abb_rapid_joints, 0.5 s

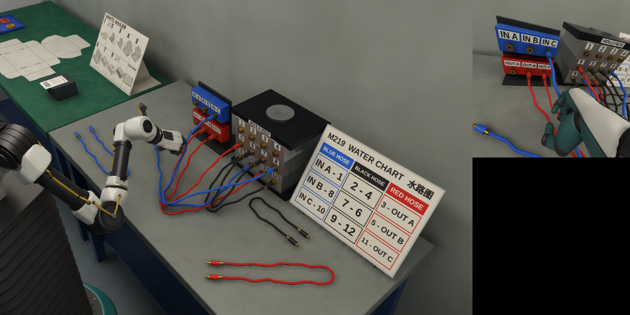R joints 9 34 117 10 -87 73, 480 -407 961, 31 22 -93, 57 -82 0, 10, tips 18 29 106, 18 65 108, 6 43 74, -10 40 66, -21 39 59. Torso joints 363. Base. Camera -682 -1081 2010, 73 26 -64, 35 -94 1
MoveAbsJ [8.5,34.2,117.4,10.3,-87.3,72.8], vmax, fine, tool0;
g_MoveTo 9.7;
Set_thumb [17.7,29.4,106.0];
Set_index [17.6,65.1,107.8];
Set_middle [6.5,43.1,74.0];
Set_ring [-9.8,40.4,66.0];
Set_little [-21.4,39.2,59.1];
Set_torso [363.0];
Set_base [0.0,0.0,0.0];

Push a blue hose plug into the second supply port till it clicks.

MoveAbsJ [7.8,35.7,117.0,11.7,-86.1,73.9], vmax, fine, tool0;
g_MoveTo 10.0;
Set_thumb [17.6,29.5,106.0];
Set_index [17.9,65.5,107.5];
Set_middle [6.5,43.2,74.1];
Set_ring [-9.8,40.5,66.1];
Set_little [-20.7,39.3,58.5];
Set_base [48.2,102.4,-0.3];
